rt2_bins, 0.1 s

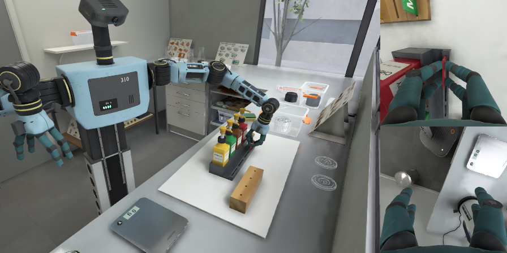R 280 -300 303, 0 0 -100, 83 56 0, 112, tips 19 -66 131, 19 66 131, -19 66 131, -19 -66 131. L 389 567 57, -24 -8 -97, 93 28 -26, 0, tips 19 7 130, 19 -7 131, -19 -7 131, -19 8 130. Base. Camera 956 -350 667, -67 59 -45, 66 76 0

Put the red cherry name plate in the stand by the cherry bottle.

0 128 128 128 128 128 128 0 128 128 128 128 128 128 128 128 128 128 128 128 128 128 128 128 128 128 249 128 129 128 128 126 128 128 126 128 128 129 128 128 128 128
